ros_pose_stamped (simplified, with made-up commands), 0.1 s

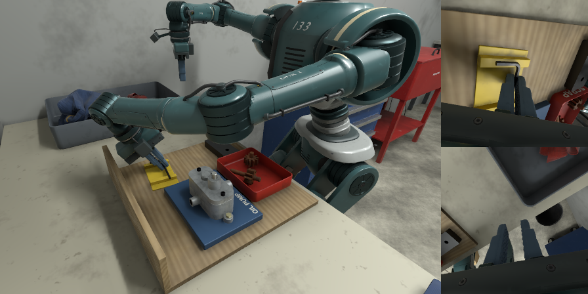R 386 -274 185, 0 -1 -100, 1 -100 1, 20. L 479 62 35, -49 -12 -86, -84 -20 50, 4. Base. Camera 443 654 432, -18 -84 -51, -98 21 1
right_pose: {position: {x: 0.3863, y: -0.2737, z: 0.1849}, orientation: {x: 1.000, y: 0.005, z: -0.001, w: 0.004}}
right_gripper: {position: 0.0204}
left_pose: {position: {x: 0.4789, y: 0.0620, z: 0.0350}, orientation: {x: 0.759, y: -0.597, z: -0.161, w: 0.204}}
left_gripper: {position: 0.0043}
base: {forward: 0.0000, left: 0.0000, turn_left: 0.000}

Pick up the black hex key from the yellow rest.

left_pose: {position: {x: 0.4781, y: 0.0613, z: 0.0625}, orientation: {x: 0.761, y: -0.594, z: -0.160, w: 0.205}}
left_gripper: {position: 0.0003}
base: {forward: -0.0001, left: 0.0002, turn_left: 0.000}
